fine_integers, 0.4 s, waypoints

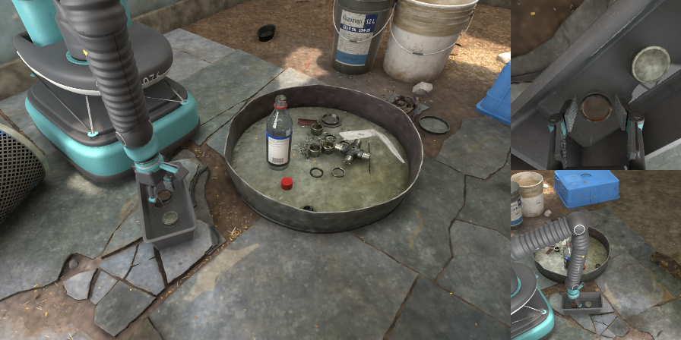R 407 -109 44, 7 3 -100, 38 -93 0, 53. Camera 978 -362 725, -47 52 -72, 76 65 -2
40719,-10873,4397,-30644,-5972,-1232,5337

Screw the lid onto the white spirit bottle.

40741,-10851,5636,-30641,-5972,-1228,5340
